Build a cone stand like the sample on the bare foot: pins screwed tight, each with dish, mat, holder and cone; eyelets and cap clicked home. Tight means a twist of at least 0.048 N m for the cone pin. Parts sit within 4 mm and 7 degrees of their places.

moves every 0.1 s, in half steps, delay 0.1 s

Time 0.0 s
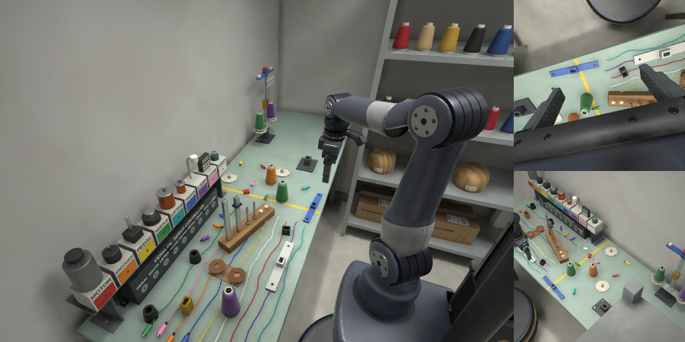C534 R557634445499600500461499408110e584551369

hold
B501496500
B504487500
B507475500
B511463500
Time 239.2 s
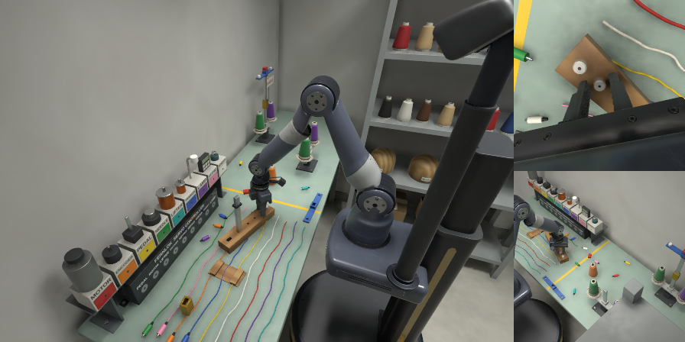C534 R499696463500600499538499408030e543568446

hold
R500500500
hold
hold
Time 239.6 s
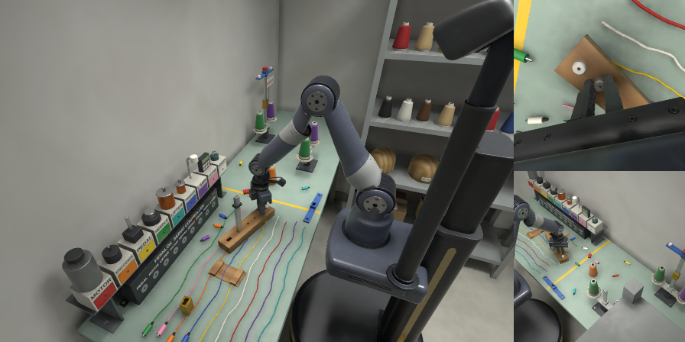C534 R499696463500600499537499407015e543568446

R502480501
R508460501500502500500
R535452499500510500500
R567458495500520500500
R591484494500528500500
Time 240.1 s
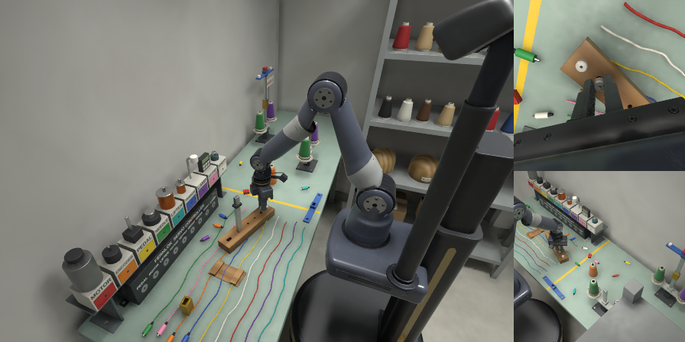C534 R502689463500600499534499406015e550563444

R603510492500534500500
R609528493500536500500
R602536494500534500500
R595538495500532500500
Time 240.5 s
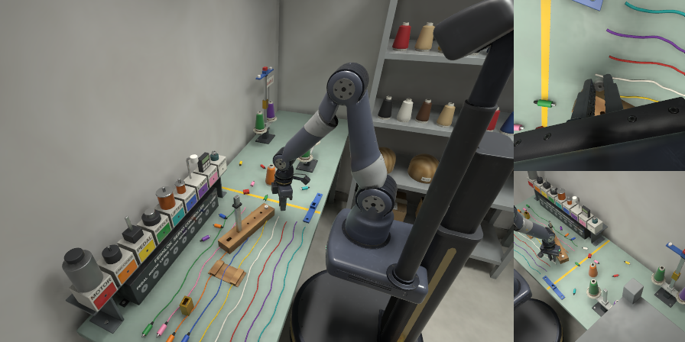C534 R524690461499600500511500401015e561558443

R584536495500530500500
R564528496501522498500
R542518498501514498500
R520508498
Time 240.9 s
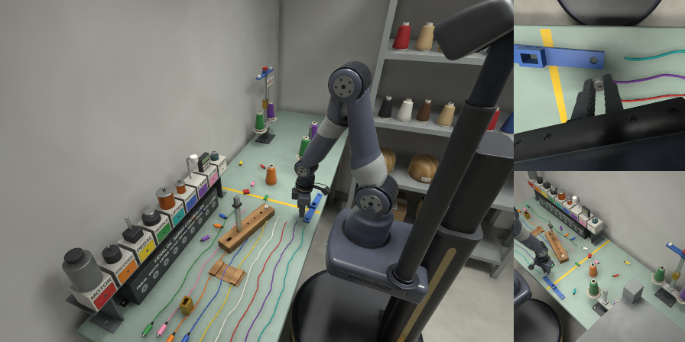C534 R543698460499600500488500401015e562559447

hold
hold
hold
hold
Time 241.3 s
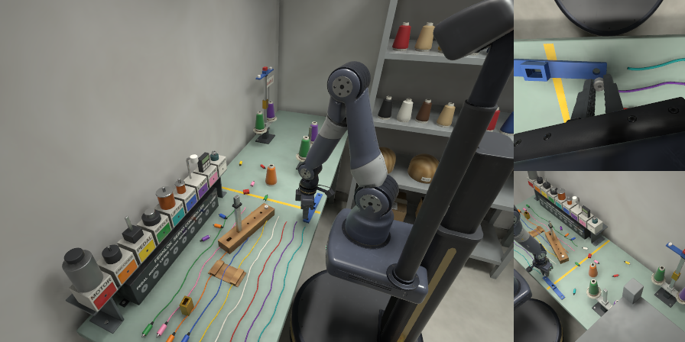C534 R544699460500600500486500401015e562559448

hold
R499500502
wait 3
R507502499
R513504499
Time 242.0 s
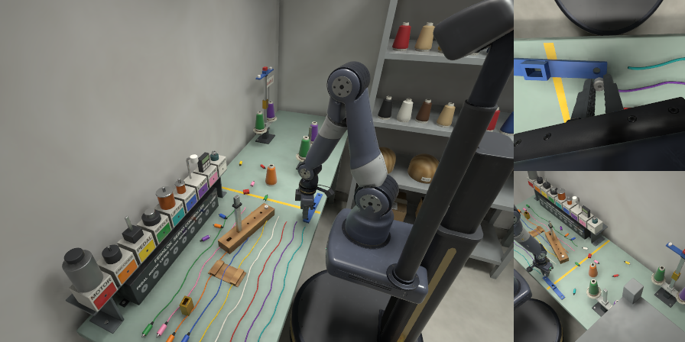C534 R544699460500600500486500401015e562559448

R515506500
R513508501
R506508500
R503506499
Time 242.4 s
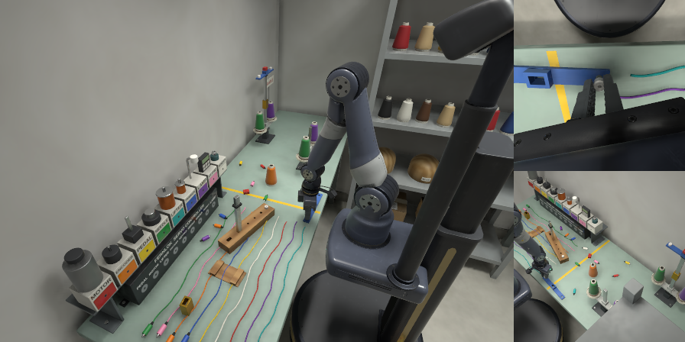C534 R547701460500600500486500401015e561560450

R502506501
R502504501
R500502500
hold
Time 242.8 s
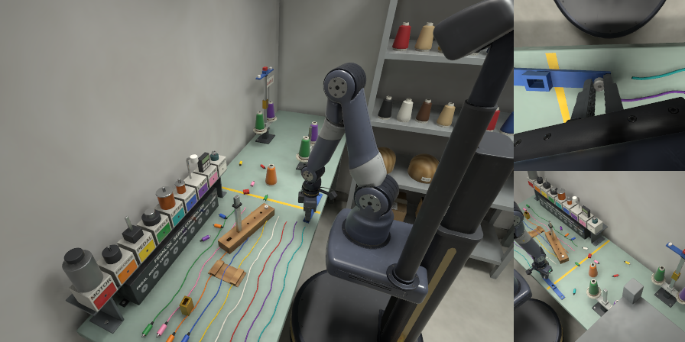C534 R547702460500600500486500401015e560560450

hold
hold
R502504501
R502508501
R500508500
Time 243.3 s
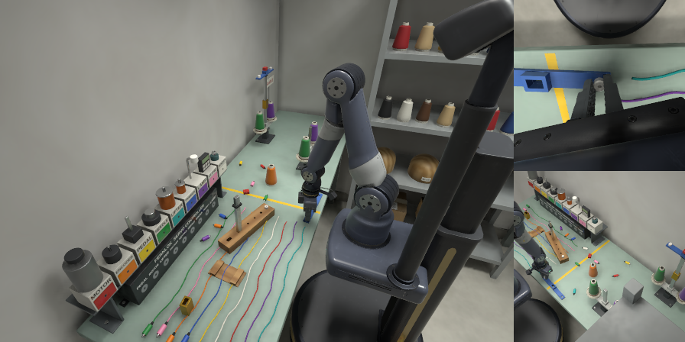C534 R547702460500600500486500401015e559561451

R500508500
R500510500
R500512500
R500512500
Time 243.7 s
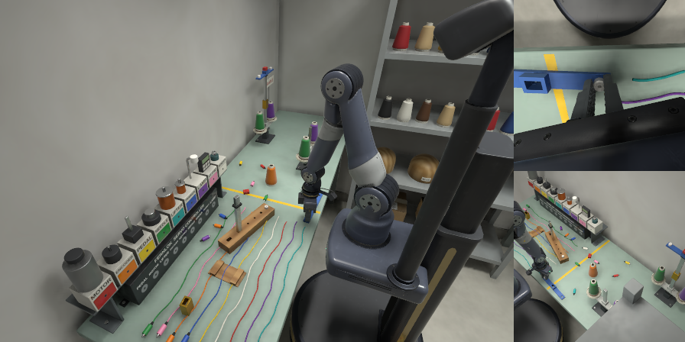C534 R547703460500600500486500401015e559561452

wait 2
R500506500
R500502500
R500498500
R500494500
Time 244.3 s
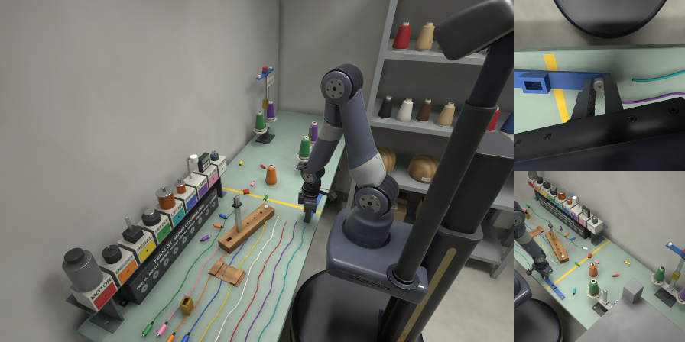C534 R547703460500600500486500401015e559561452

hold
hold
hold
hold
R502502501500500500513
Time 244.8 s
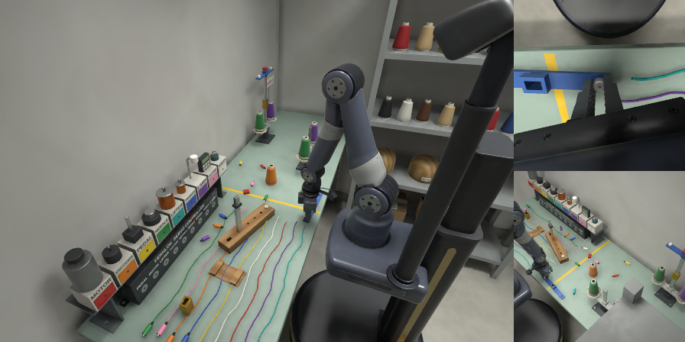C534 R547702460499600500486500401015e559561451

hold
hold
hold
R500500500
hold
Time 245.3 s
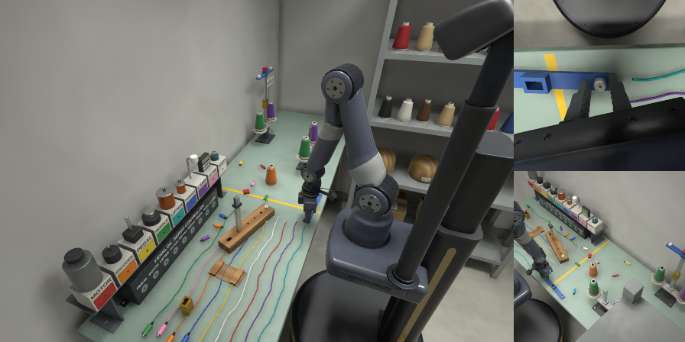C534 R547703460500600500486500401028e559561451

hold
R497480501
R492460503500506500500
R467452508500524500500
R436450515500542500503
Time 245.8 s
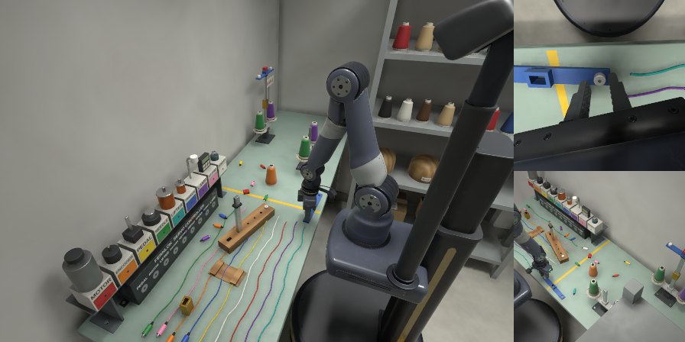C534 R546698460499600500485500401028e563558448

R414456521500556500500
R402464523500568500500
R400474522498570499500
R400480524499570502500
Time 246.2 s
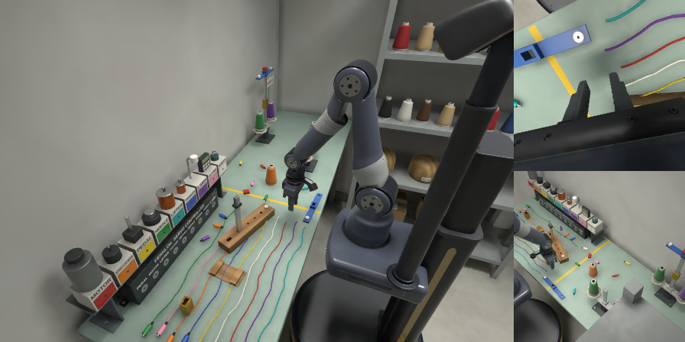C534 R529689464500600500447500415031e564557443

R408492523499566502500
R418504521500560500500
R445516512500544500500
R472522506499530502500
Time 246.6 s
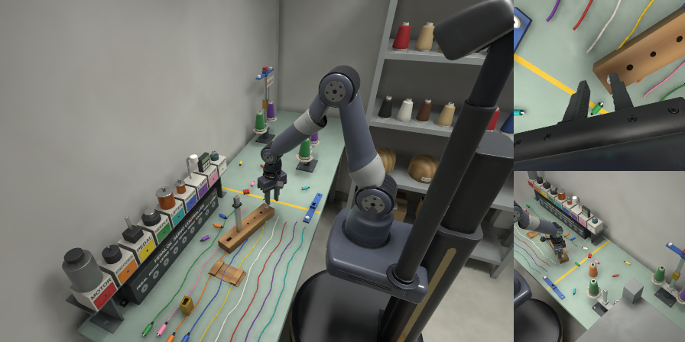C534 R509687469500600499413500450031e554562446

R490516503499514502500
hold
hold
hold
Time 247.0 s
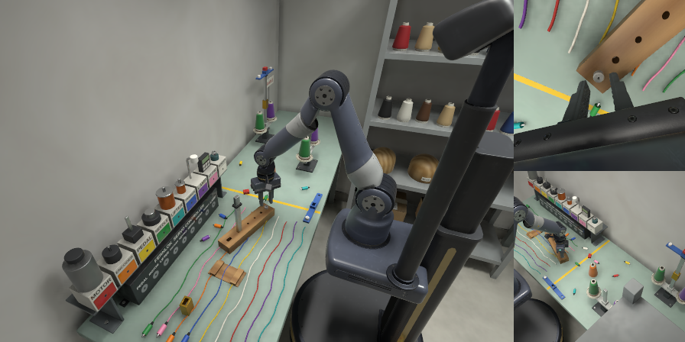C534 R504690470500600499407500462031e550564448

hold
hold
R503498499
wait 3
R502512501
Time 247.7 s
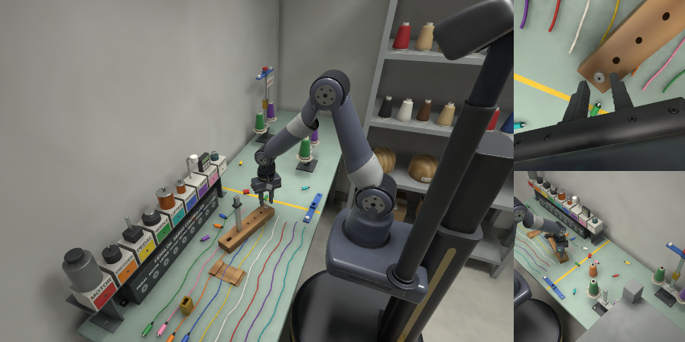C534 R505690470500600499407499462031e550564448

R502526501
R502528501
R502522501
R503510499
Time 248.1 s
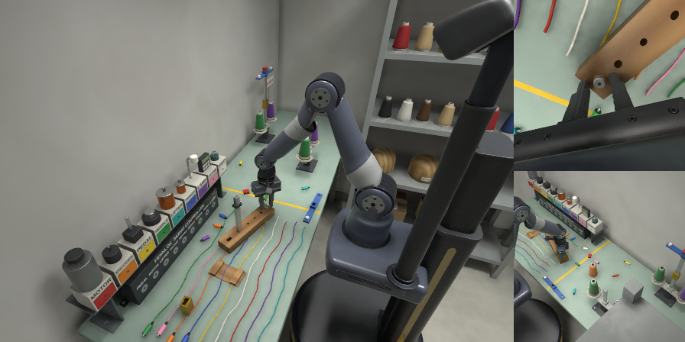C534 R505695470500600499407499462031e547566449

R503504499
hold
R500500500500500500469
hold
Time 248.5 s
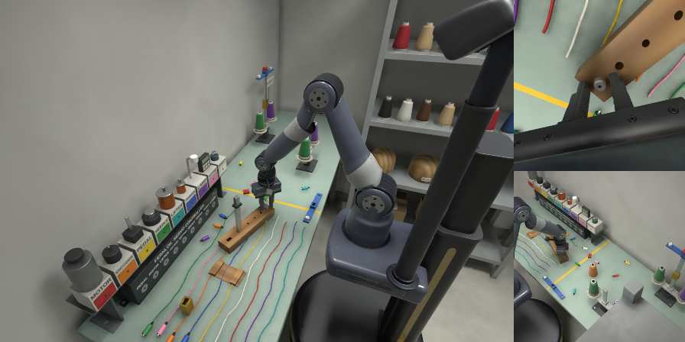C534 R505696470500600499407499462031e546567449

hold
R502498501
hold
hold
hold
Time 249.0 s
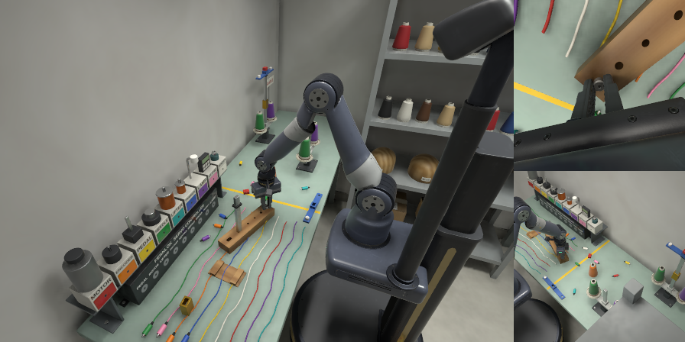C534 R505696470500600499407500462015e546567450

hold
R502482501
R509466504500502500500
R537470520500506500500
R566484534500512500500
R582496542500518500500
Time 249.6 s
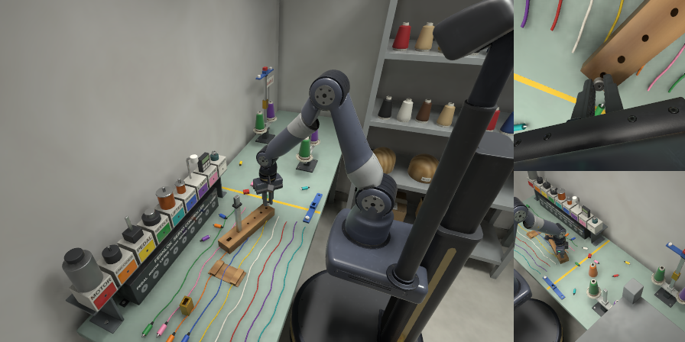C534 R508691471500600499407499464015e551564449

R589504547500522500500
R589510547501524498500
R589512547501524498500
R591514548502524501500
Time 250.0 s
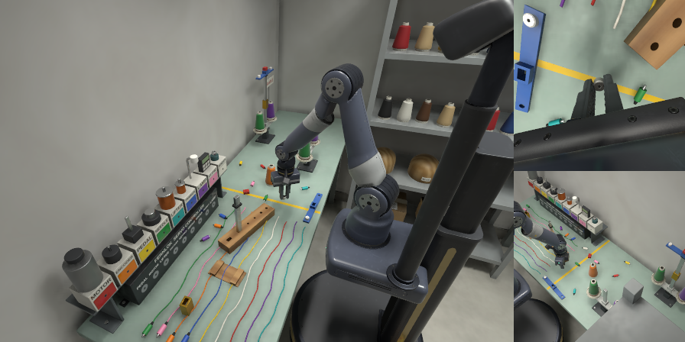C534 R526692481499600499402499479015e560561454

R591516546502524501500
R590518545501524498500
R589518547501524498500
R582516542501522498500
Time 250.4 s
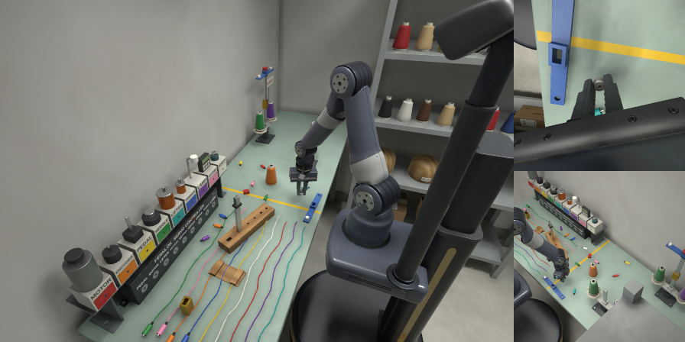C534 R548696493499600499400499500015e570562463

R571514538501520498500
R551510527501514498500
R534506518500510500500
R516502509
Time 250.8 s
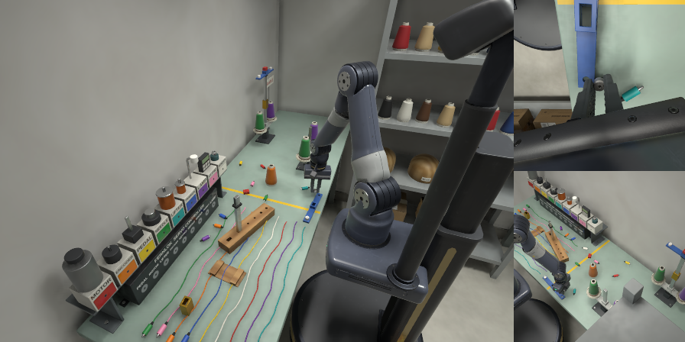C534 R561698499499600499401499512015e575563468

hold
R500500500
hold
hold
